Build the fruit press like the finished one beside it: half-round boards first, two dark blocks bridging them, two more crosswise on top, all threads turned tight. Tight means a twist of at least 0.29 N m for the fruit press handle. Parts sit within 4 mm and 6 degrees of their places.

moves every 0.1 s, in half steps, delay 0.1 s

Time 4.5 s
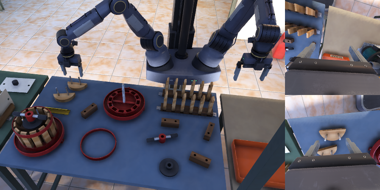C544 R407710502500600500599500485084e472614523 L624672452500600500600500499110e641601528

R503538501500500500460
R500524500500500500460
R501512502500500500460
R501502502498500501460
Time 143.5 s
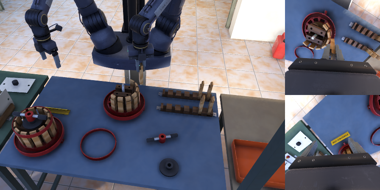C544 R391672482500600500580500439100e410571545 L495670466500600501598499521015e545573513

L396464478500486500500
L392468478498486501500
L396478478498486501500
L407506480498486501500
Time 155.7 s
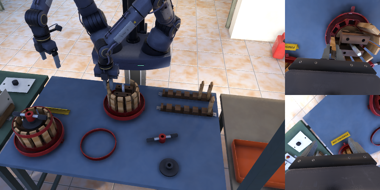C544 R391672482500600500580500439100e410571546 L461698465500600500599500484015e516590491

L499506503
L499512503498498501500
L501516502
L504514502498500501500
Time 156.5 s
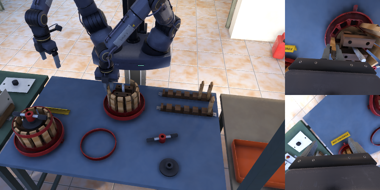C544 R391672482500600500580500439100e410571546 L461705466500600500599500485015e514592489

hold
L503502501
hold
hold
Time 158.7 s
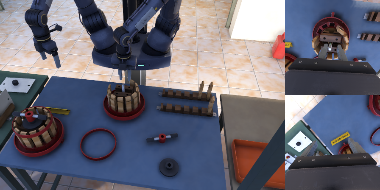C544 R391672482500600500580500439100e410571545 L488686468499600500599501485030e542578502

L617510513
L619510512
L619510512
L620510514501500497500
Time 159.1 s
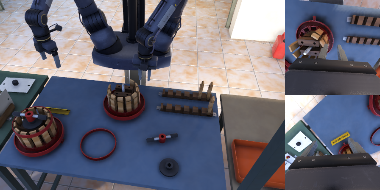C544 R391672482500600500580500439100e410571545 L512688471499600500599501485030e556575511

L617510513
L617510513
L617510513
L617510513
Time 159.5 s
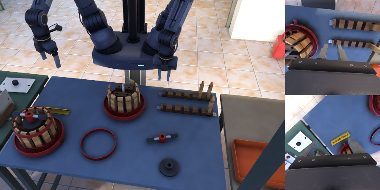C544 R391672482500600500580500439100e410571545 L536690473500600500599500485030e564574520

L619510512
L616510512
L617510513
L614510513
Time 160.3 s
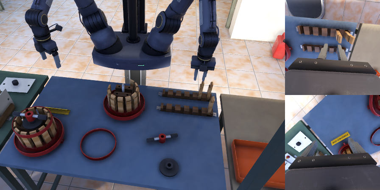C544 R391672482500600500580500439100e410571545 L580695478500600500599500485030e572576527

L512510504
L504506502
hold
hold
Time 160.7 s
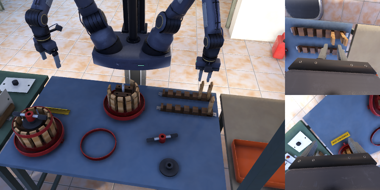C544 R391672482500600500580500439100e410571545 L582696478500600500599500485030e573576526

hold
hold
hold
L497498502
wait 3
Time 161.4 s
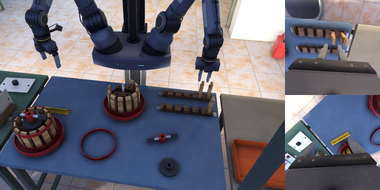C544 R391672482500600500580500439100e410571545 L582696478500600500599500485030e573576526

L501516502
L502536503
L501558504
L499566503
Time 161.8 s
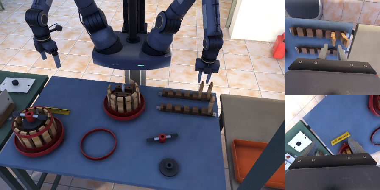C544 R391672482500600500580500439100e410571545 L582701478500600500599500485030e575579520

L499554503
L499536503500500500470
L501516502
L501506502
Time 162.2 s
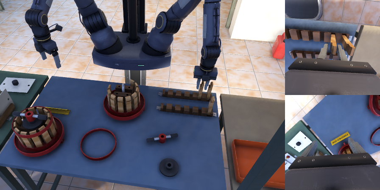C544 R391672482500600500580500439100e410571545 L582712478500600500599500485030e577583513

hold
L499500503
hold
hold
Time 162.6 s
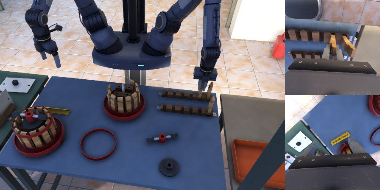C544 R391672482500600500580500439100e410571545 L582712478500600500599500485015e577583513

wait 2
L498484501
L498464501
L488432501
L475410502500502500500
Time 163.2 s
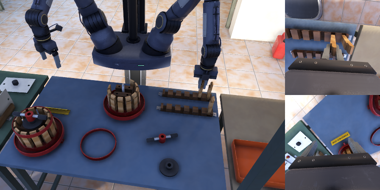C544 R391672482500600500580500439100e410571545 L581705478500600500599500485015e575579519

L451408499500506500500
L430418499500510500500
L408438496500512500500
L395456498501514502500
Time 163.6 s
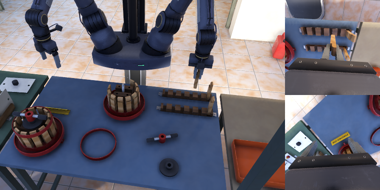C544 R391672482500600500580500439100e410571545 L568688477501600500598499479015e569573532

L388468498501514502500
L389472499500514500500
L388474498500514500500
L387474496501514502500
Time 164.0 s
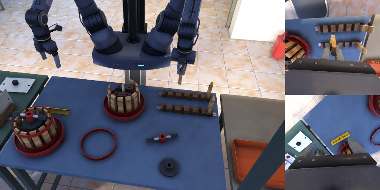C544 R391672482500600500580500439100e410571545 L545682477501600500595499469015e567572531

L390476497499514503500
L388474498499514503500
L388474498500514500500
L388474498500514500500
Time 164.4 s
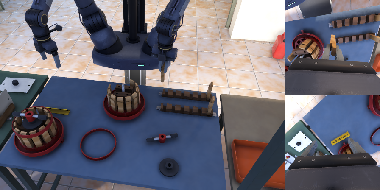C544 R391672482500600500580500439100e410571545 L523677475501600500592499460015e563572524

L390474497500514500500
L390474497499514503500e463508448
L390474497499514503500e457510447
L391474498501514502500e448512448
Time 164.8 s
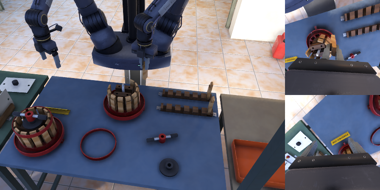C544 R391672482500600500580500439100e410571545 L500672474500600500587500451015e555574514

L388474498500514500500e439514452
L388478498500514500500
L390490497498516501500
L397508497498514501500
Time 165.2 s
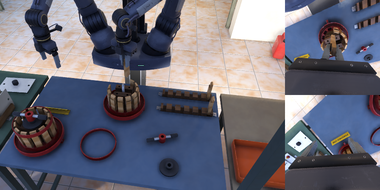C544 R391672482500600500580500439100e410571546 L477668473501600500582499442015e541577504

L420538498498510501500
L443564502500506500500
L469584501501504502500
L488588501
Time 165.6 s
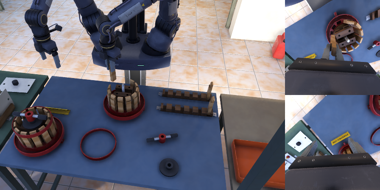C544 R391672482500600500580500439100e410571546 L463680473501600500578499438015e528583496

L500586500
L503580501498500501500
L504560502
L502536503
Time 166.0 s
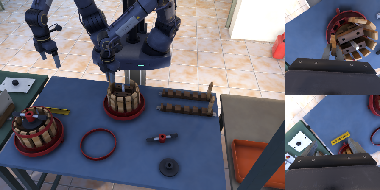C544 R391672482500600500580500439100e410571546 L463696473500600500578500438015e522589490

L502516503
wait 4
L503498501
L504498499
hold
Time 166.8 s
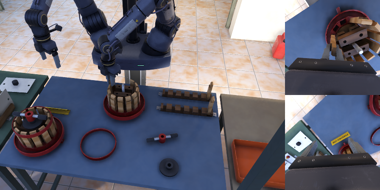C544 R391672482500600500580500439100e410571546 L463698473500600500578500438015e521589490

hold
hold
L501504502
L501510502
L501516502
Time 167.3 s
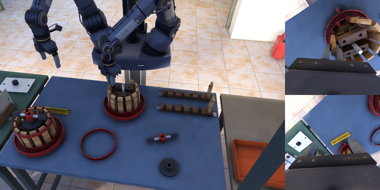C544 R391672482500600500580500439100e410571546 L463699473500600500578500438015e521590489

L502516503
L502518503499500503500
L501522502
L503522501
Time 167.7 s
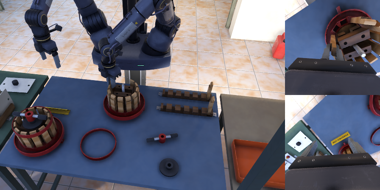C544 R391672482500600500580500439100e410571546 L463703473500600500578500438015e519591488

L503518501
hold
L501502502
hold
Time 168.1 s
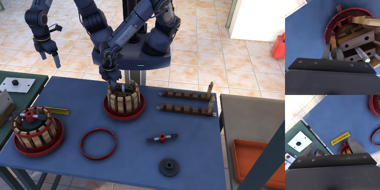C544 R391672482500600500580500439100e410571546 L463706473500600500578500438015e518592487

hold
L501500502500500500510
L501500502500500500504
L501492502
L502476503
L502448503e527480511
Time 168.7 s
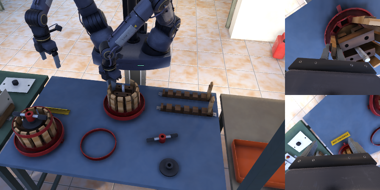C544 R391672482500600500580500439100e410571546 L463704473500600500578500438019e519592488

L504420502
L515408497
L533418495500498500500
L561444491500494500511
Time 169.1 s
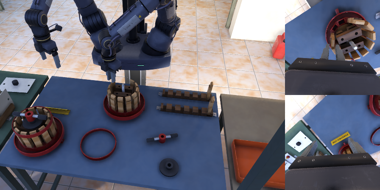C544 R391672482500600500580500439100e410571546 L466688472499600500579500438019e528585493

L588476487500488500500
L608498486500486500500
L615508486500486500500
L613510485500488500500
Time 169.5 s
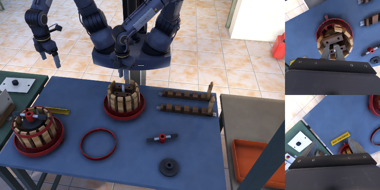C544 R391672482500600500580500439100e410571546 L486685469499600500584501445030e542580499

L616508483501488497500
L616508483501486497500
L611508483500486500500
L611510483500486500500
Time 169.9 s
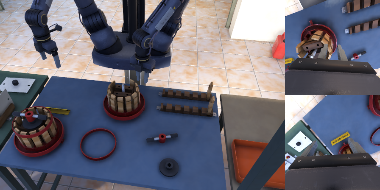C544 R391672482500600500580500439100e410571546 L509687466500600500588500453030e554578505

L611510483500486500500
L614510484499486498500
L614508484499488498500
L613508482500488500500
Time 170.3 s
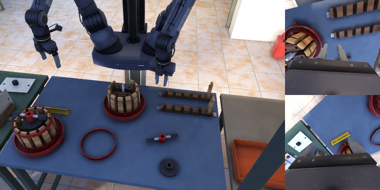C544 R391672482500600500580500439100e410571546 L532690462500600500592500462030e563578511

L613508482500486500500
L614510484499486498500
L610508484499488498500
L611508483500486500500e534514504
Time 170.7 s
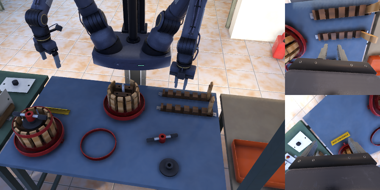C544 R391672482500600500580500439100e410571546 L555692458500600500596500471030e570579513

L611508483500486500500
L611510483501486497500
L607508484499488498500
L597508486500490500500
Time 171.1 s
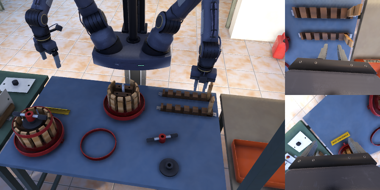C544 R391672482500600500580500439100e410571546 L577694455500600500598500480030e576583513

L583506491500490500500
L553506493
L528510496499496498500
L511510498
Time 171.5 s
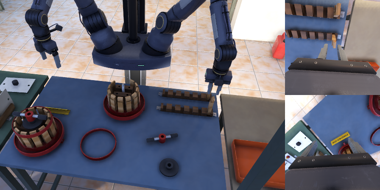C544 R391672482500600500580500439100e410571546 L590695453500600500599500485030e580586511

hold
hold
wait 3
L498500504
hold
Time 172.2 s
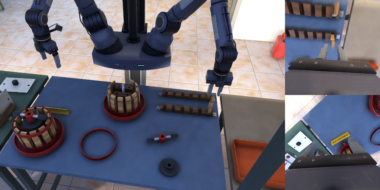C544 R391672482500600500580500439100e410571546 L590696453500600500599500485030e580586511

hold
hold
L500514500
L500534500
L499558503
